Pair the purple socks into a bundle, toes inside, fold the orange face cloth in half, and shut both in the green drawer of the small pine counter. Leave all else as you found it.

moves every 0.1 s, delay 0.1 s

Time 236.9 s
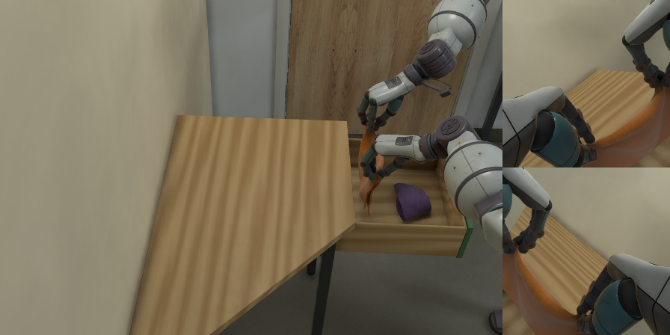C545 R589782580476597495405476480000t521543654i530563655m506559652e692714682 L587783531477597507592524469001t524454654i530431655m505434653e635715406

hold
hold
hold
hold
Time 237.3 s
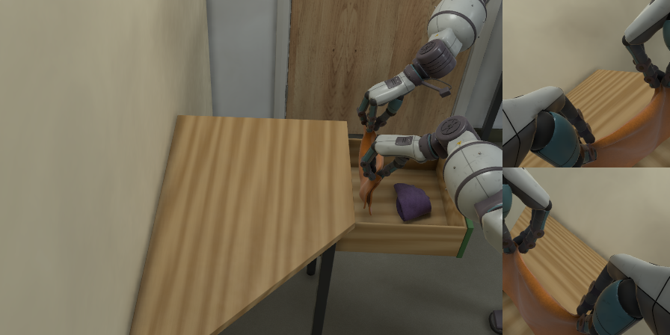C545 R589782580476597495405476480000t521543654i530563655m506559652e692714682 L587783531477597507592524469001t524454654i530431655m505434653e635715406

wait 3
R500519500499501500500 L500520500
R500539500499501501500 L499540500501500501500e505523503
R500551500 L499552500e505528506
R499547500 L499548500501500502500e506526506
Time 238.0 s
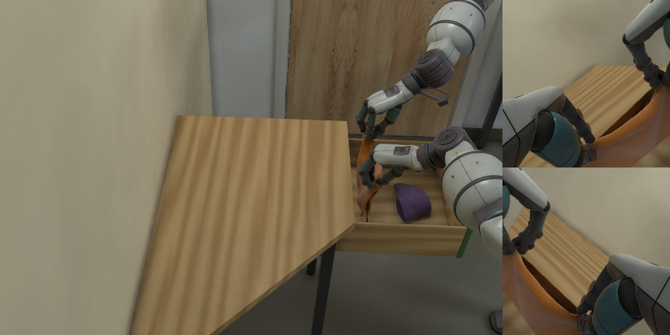C545 R590793580476597495405475481000t521543654i530563655m506559652e692718681 L587794531477597508592525470001t524454654i530431655m505434654e636720406

R501546501500500501500 L502547500e506526508
R504544500 L504544500e507525507
R510540499500500499500 L510540500500500499500e506523506
R515535499500500497500 L515535499499500497500e506519504
